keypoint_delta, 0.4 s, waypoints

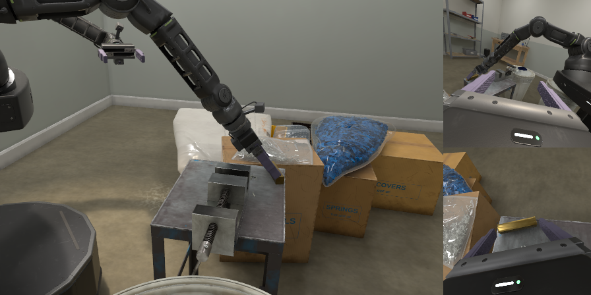R 157 440 907, 62 78 9, 15 -1 -99, 110. L -319 187 1162, 42 7 -91, -91 -2 -42, 110. Camera 980, 1 40 92, 100 -3 0

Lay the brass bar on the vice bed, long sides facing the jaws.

R515519502501500500501501500 L500500500500500500500500500
